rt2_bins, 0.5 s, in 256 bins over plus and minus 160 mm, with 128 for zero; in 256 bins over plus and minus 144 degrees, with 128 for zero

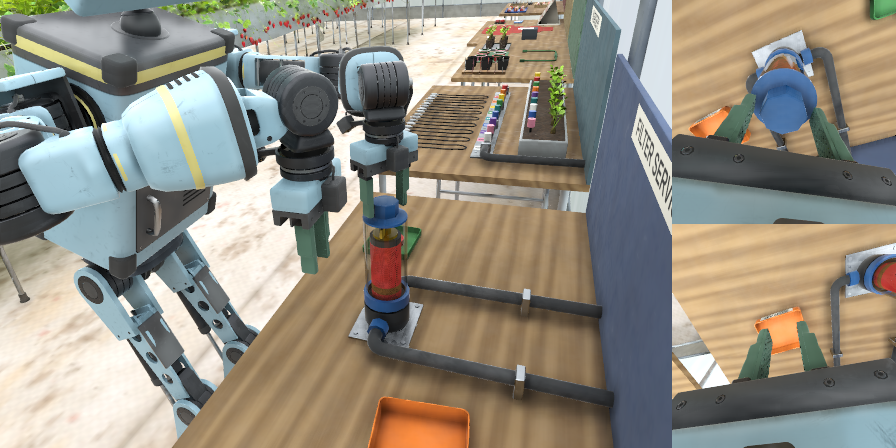R 521 -273 309, 0 0 -100, 0 100 0, 30. L 544 -21 269, 0 0 -100, 57 82 0, 64. Base. Camera 764 -761 648, -35 81 -47, 93 36 -7

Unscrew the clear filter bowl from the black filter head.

0 128 128 128 128 128 128 184 128 128 128 128 128 74 106 128 128 128
